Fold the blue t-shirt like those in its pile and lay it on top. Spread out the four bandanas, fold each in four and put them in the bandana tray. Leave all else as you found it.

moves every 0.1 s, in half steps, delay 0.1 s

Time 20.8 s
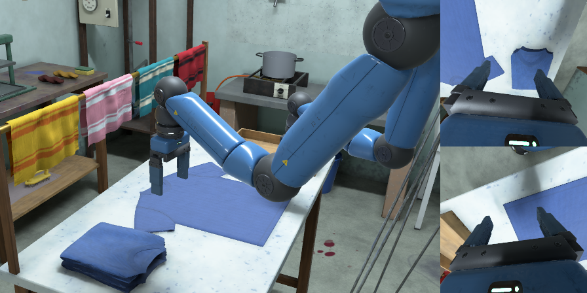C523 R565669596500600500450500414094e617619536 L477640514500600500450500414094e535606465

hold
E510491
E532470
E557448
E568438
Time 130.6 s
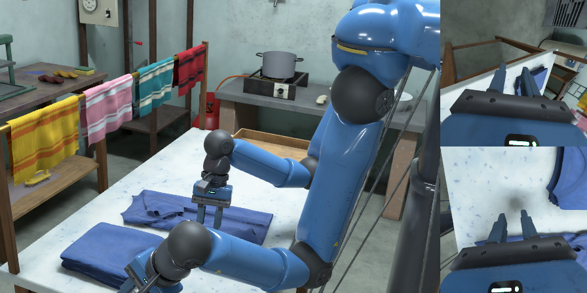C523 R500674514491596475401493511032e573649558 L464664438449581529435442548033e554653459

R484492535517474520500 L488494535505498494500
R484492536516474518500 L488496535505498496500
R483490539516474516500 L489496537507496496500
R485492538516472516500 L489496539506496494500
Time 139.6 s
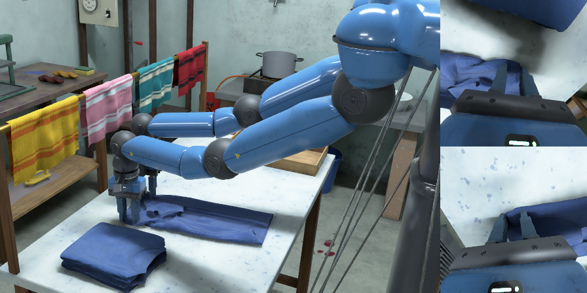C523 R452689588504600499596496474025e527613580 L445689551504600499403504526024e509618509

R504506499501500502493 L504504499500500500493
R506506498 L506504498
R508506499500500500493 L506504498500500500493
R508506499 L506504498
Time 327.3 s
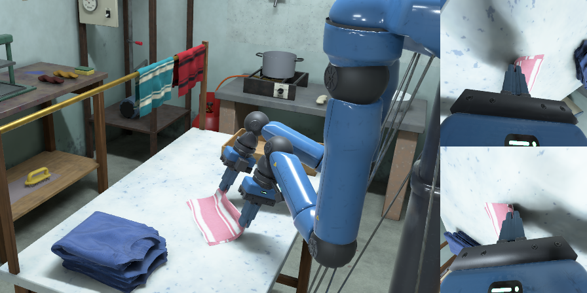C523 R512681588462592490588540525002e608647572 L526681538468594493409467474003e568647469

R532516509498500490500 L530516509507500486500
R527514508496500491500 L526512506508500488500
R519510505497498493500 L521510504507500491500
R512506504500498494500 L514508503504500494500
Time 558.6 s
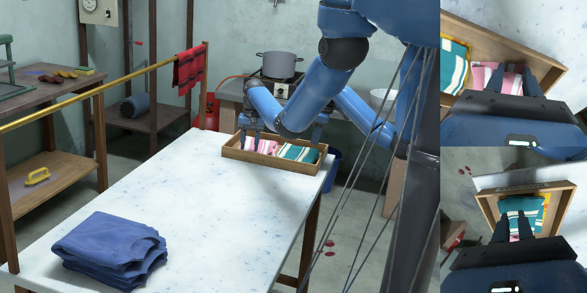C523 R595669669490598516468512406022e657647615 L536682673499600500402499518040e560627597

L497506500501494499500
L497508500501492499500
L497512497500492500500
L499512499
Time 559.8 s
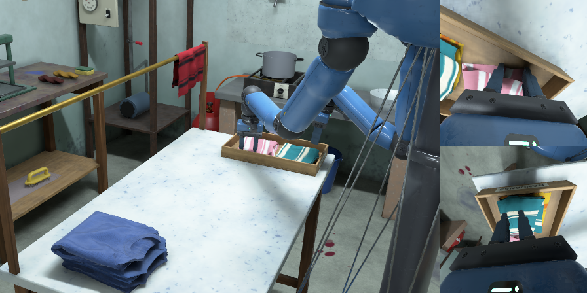C523 R595669669490598516468512406022e657647615 L535688673500600500401500511040e559627597

L500504500500500500497
hold
hold
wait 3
L501504499499500501495
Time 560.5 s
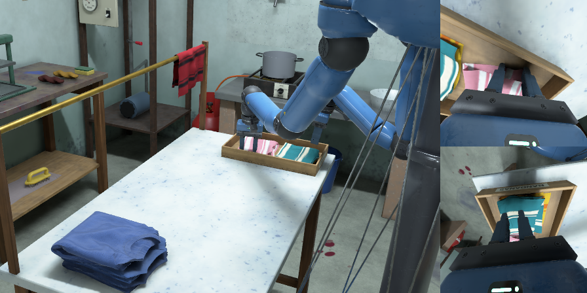C523 R595669669490598516468512406022e657647615 L535688673500600501401500511037e559627597

hold
hold
hold
L499504499499500499495
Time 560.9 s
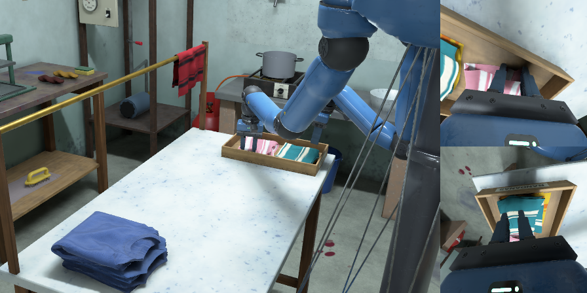C523 R595669669490598516468512406022e657647615 L535688673500600500401500511032e559627597

hold
hold
hold
L500504497499500501495
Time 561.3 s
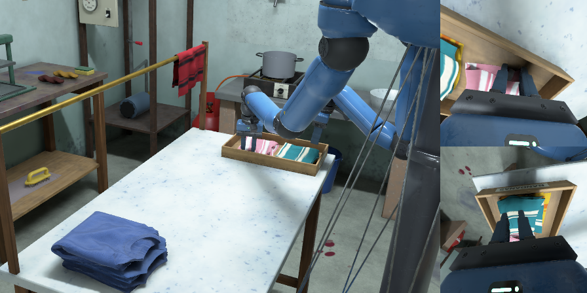C523 R595669669490598516468512406022e657647615 L535688673500600500401500511027e559626597

hold
L501504499500500500500
hold
L500504497500500500496
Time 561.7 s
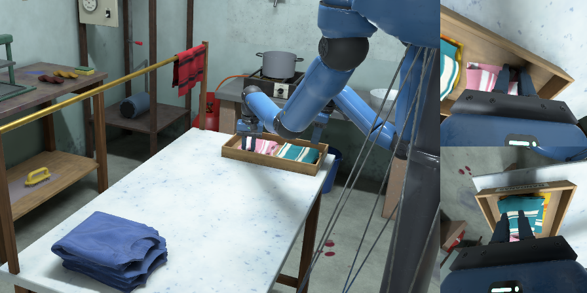C523 R595669669490598516468512406022e657647615 L535688673500600500401500511022e559627597

hold
hold
hold
L500504497499500501495
hold
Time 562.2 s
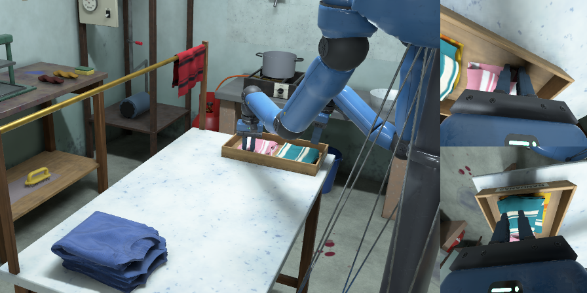C523 R595669669490598516468512406022e657647615 L535688673500600500401500511013e559627597

hold
hold
L499504499499500499496
hold
hold
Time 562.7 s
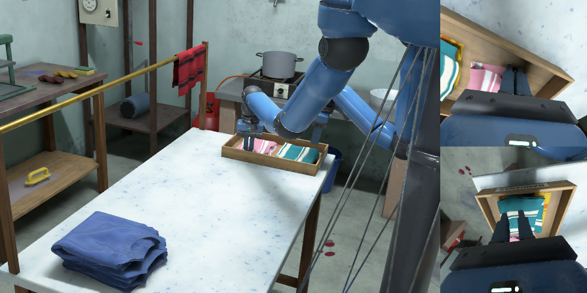C523 R595669669490598516468512406022e657647615 L535688673500600500401500511008e559627597

hold
L501504499500500500497
hold
L501504499499500501505
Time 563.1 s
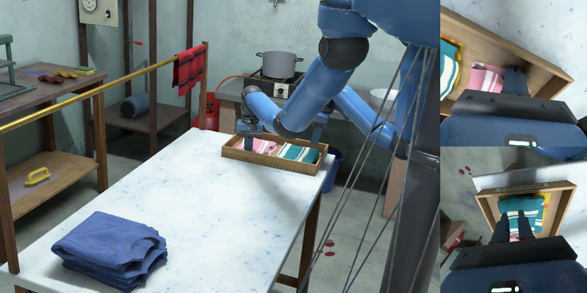C523 R595669669490598516468512406022e657647615 L535688673500600500401500511002e559627597

hold
L500504497500500500495
hold
hold
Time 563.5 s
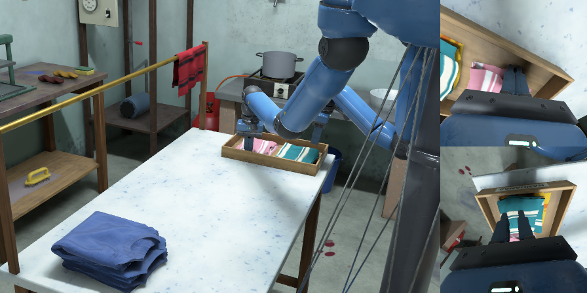C523 R595669669490598516468512406022e657647615 L535688673500600501401500511005e559627597

hold
hold
hold
hold
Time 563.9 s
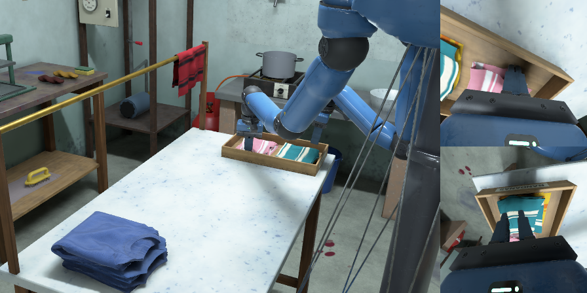C523 R595669669490598516468512406022e657647615 L535688673500600501401500511002e559627597

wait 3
L500494500
L500482500499502501500
L500464503498504504500
L501454504500506506500
L501446504503508509500
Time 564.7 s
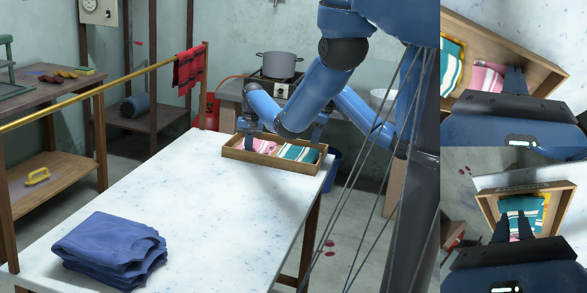C523 R595669669490598516468512406022e657647615 L535683674498600500401498513002e560627597

L501442504502510511500
L500444506502510517500
L498446507504510521500
L497448508505510523500
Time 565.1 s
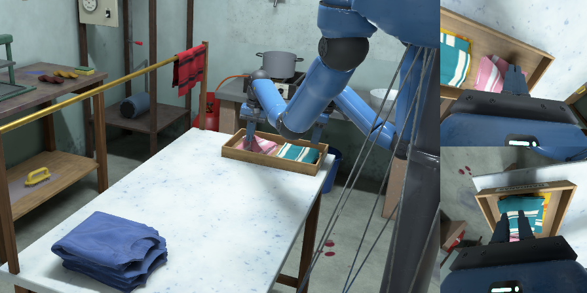C523 R595669669490598516468512406022e657647615 L535670675487599503403487520002e563627597

L497450508505512526500
L496452507506512527500
L496450507508510526500
L494450505508510526500
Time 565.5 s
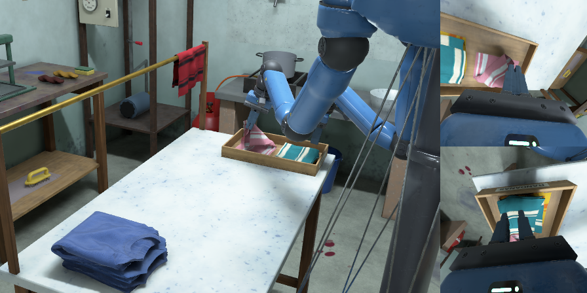C523 R595669669490598516468512406022e657647615 L534660676471595509408470527002e566628597

L493450504508508526500
L494448503509508524500
L493448501508508523500
L492448500508508523500
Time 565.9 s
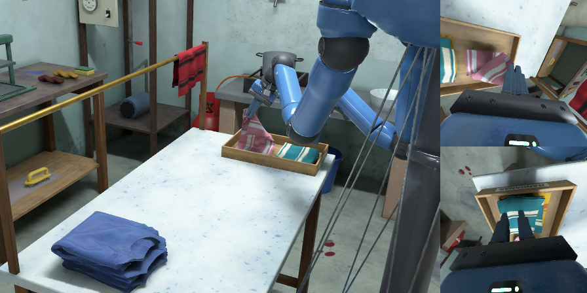C523 R595669669490598516468512406022e657647615 L533649677454587517418451530002e569630595

L490448498511508523500
L489450497511510523500
L490450495511510523500
L490448495511510523500
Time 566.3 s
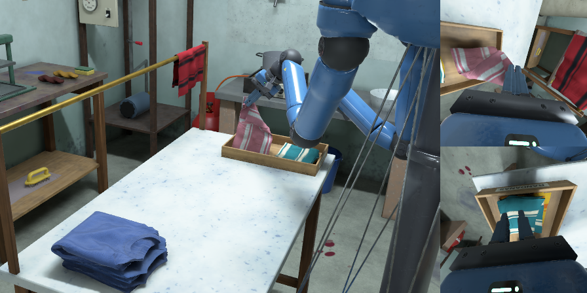C523 R595669669490598516468512406022e657647615 L530637677442577527430436531002e572632592

L489448494511510523500
L486448494511510523500
L486446494512510522500
L488446493512510522500
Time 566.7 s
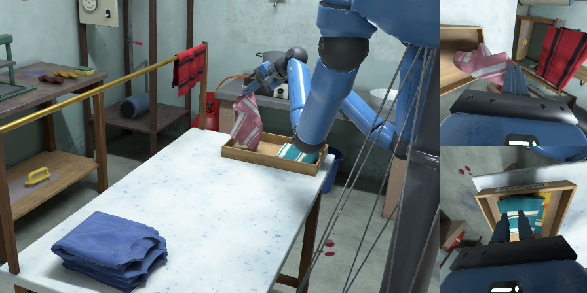C523 R595669669490598516468512406022e657647615 L528625676432563538445422530002e573634589

L488444493511510520500
L486442491512510519500
L485444490512510519500
L485442487513510520500
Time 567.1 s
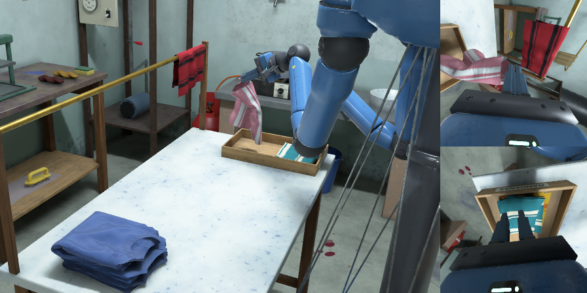C523 R595669669490598516468512406022e657647615 L525613674427548548460413527002e573636585

L484440485515510519500
L482440484515508519500
L481440482515508519500
L481440480515508519500
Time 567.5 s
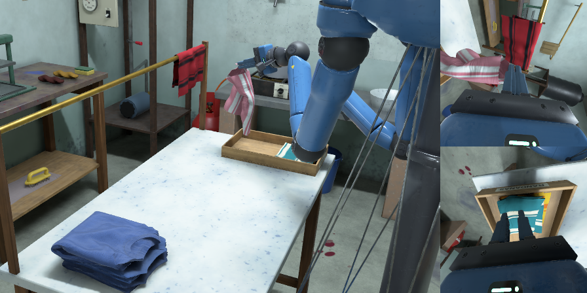C523 R595669669490598516468512406022e657647615 L521600671425532558475405520002e572638582

L481440480515508519500
L482444481515508516500
L484452482514508515500
L488464487511506512500
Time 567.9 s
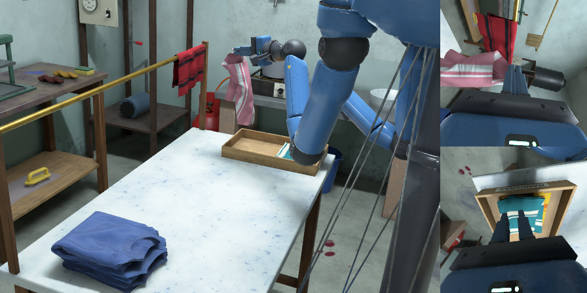C523 R595669669490598516468512406022e657647615 L517585666426513566490401509002e569640578

L492476491507502507500
L496486496
L499494499501500501500
hold
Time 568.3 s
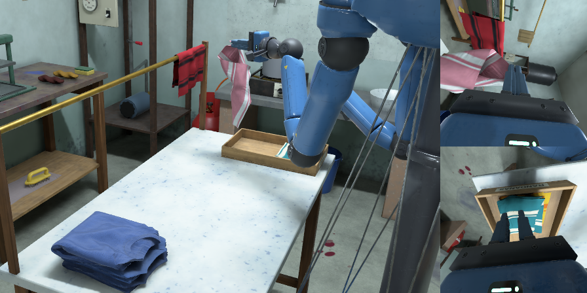C523 R595669669490598516468512406022e657647615 L515581664427507568495400505002e569640577

hold
hold
hold
hold
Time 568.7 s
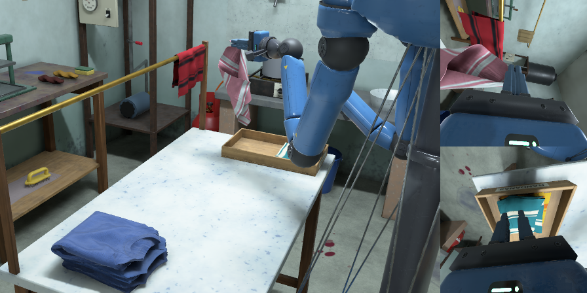C523 R595669669490598516468512406022e657647615 L515581664427507568495400505002e569640577

hold
hold
hold
hold
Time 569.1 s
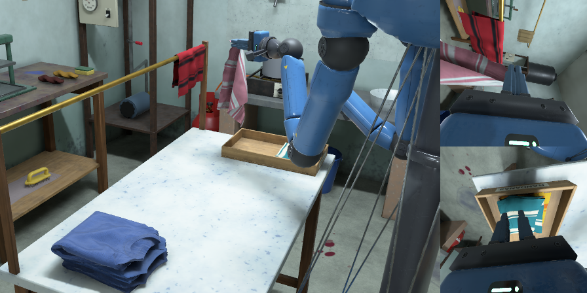C523 R595669669490598516468512406022e657647615 L515581664427507568495400505002e569640577

hold
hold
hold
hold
